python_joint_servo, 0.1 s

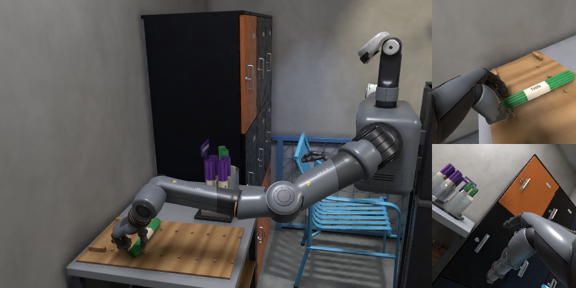R joints -20 102 -67 137 -89 -85 145, 292 -271 62, 78 1 -62, 62 0 78, 96, tips 17 -13 122, 29 106 123, 6 107 125, -18 107 121. L joints 47 44 -14 49 61 -62 7, 734 441 47, 0 -32 -95, -99 -15 5, 37, tips 17 -21 123, 26 -75 125, 6 -74 125, -13 -40 66. Torso joints 607. Base. Camera 136 1256 663, 35 -89 -30, -93 -36 -4
right.servo_j([-0.344, 1.772, -1.178, 2.388, -1.554, -1.486, 2.539])
right.gripper.move(0.096)
right.move_thumb(0.017, -0.013, 0.122)
right.move_index(0.029, 0.106, 0.123)
right.move_middle(0.006, 0.107, 0.125)
right.move_ring(-0.018, 0.107, 0.121)
left.servo_j([0.824, 0.775, -0.249, 0.862, 1.058, -1.079, 0.118])
left.gripper.move(0.037)
left.move_thumb(0.017, -0.021, 0.123)
left.move_index(0.026, -0.075, 0.125)
left.move_middle(0.006, -0.074, 0.125)
left.move_ring(-0.013, -0.040, 0.066)
torso.move(0.607)
base.move(0.000, 0.000, 0.000)

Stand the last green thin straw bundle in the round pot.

left.servo_j([0.819, 0.759, -0.253, 0.834, 1.058, -1.051, 0.098])
left.gripper.move(0.034)
left.move_thumb(0.017, -0.025, 0.123)
left.move_index(0.026, -0.072, 0.124)
left.move_middle(0.006, -0.071, 0.124)
left.move_ring(-0.013, -0.040, 0.065)
